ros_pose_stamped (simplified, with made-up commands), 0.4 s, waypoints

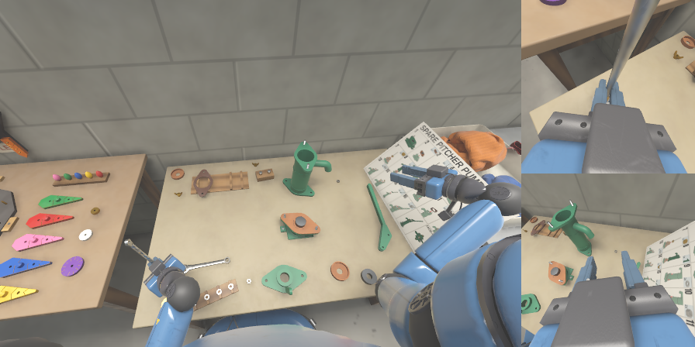R 472 -495 271, 78 36 -50, 42 -91 0, 48. L 343 301 85, 54 62 -57, 75 -66 0, 10. Base. Camera 106 -9 786, 63 -7 -78, -11 -99 0
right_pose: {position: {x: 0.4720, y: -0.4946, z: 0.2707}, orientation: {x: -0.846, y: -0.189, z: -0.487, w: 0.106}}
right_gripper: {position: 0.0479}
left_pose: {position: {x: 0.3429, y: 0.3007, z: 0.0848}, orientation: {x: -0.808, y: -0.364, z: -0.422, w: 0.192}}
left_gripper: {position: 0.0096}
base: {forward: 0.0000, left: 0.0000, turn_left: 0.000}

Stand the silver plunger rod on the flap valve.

right_pose: {position: {x: 0.4722, y: -0.4944, z: 0.2708}, orientation: {x: -0.846, y: -0.189, z: -0.487, w: 0.106}}
left_pose: {position: {x: 0.3429, y: 0.3007, z: 0.0916}, orientation: {x: -0.808, y: -0.365, z: -0.421, w: 0.191}}
left_gripper: {position: 0.0057}
base: {forward: 0.0000, left: 0.0001, turn_left: 0.000}
